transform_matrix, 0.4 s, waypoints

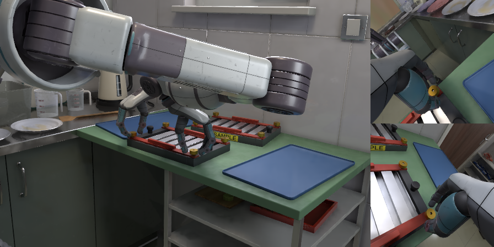R 563 -124 58, 0 0 -100, 68 -73 0, 34, tips 21 31 153, 30 86 154, 6 84 154. L 537 159 59, 1 1 -100, 98 -22 0, 33, tips 22 -30 153, 30 -85 155, 6 -83 154. Base. Camera -315 -944 477, 69 67 -27, 71 -71 2
right matrix: 0.733 0.680 0.001 0.563 0.680 -0.733 0.002 -0.124 0.002 -0.001 -1.000 0.058; gripper: 0.034; thumb: 0.021 0.031 0.153; index: 0.030 0.086 0.154; middle: 0.006 0.084 0.154
left matrix: 0.216 0.976 0.007 0.537 0.976 -0.216 0.010 0.159 0.011 0.004 -1.000 0.059; gripper: 0.033; thumb: 0.022 -0.030 0.153; index: 0.030 -0.085 0.155; middle: 0.006 -0.083 0.154
base: 0.000 0.000 0.000

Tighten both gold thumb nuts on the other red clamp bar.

right matrix: 0.023 1.000 -0.004 0.562 1.000 -0.023 0.002 -0.124 0.002 -0.004 -1.000 0.059; gripper: 0.035; index: 0.030 0.086 0.155; middle: 0.006 0.085 0.154
left matrix: -0.615 0.788 0.004 0.537 0.788 0.615 0.003 0.161 0.001 0.005 -1.000 0.059; gripper: 0.035; thumb: 0.022 -0.031 0.153; middle: 0.006 -0.085 0.154
